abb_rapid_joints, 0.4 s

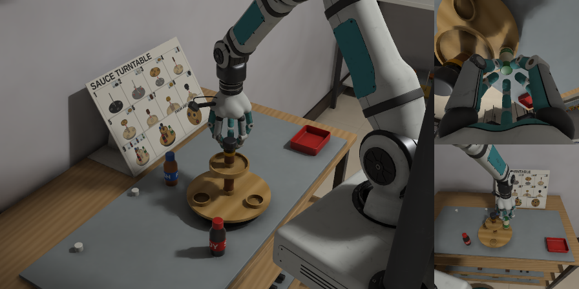R joints 11 32 106 0 42 72, 574 -97 165, 0 -1 -100, 13 -99 1, 34, tips 0 -25 146, 23 -8 146, 15 20 147, -14 20 147, -23 -8 147. Torso joints 748. Base. Camera -256 758 931, 60 -58 -55, -70 -72 0
MoveAbsJ [10.6,32.5,105.6,-0.4,42.0,72.2], vmax, fine, tool0;
g_MoveTo 33.6;
Set_thumb [0.0,-25.0,146.4];
Set_index [23.2,-7.9,146.3];
Set_middle [14.6,20.3,146.5];
Set_ring [-14.4,19.6,146.6];
Set_little [-23.2,-7.7,146.7];
Set_torso [748.0];
Set_base [0.0,0.0,0.0];

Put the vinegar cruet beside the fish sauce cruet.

MoveAbsJ [10.7,33.6,105.8,-0.4,40.4,72.2], vmax, fine, tool0;
g_MoveTo 21.0;
Set_thumb [0.0,-17.7,146.4];
Set_index [17.4,-5.2,146.4];
Set_middle [10.4,14.6,146.7];
Set_ring [-10.1,13.9,146.7];
Set_little [-16.4,-5.0,146.8];
Set_base [-0.1,-0.3,0.0];
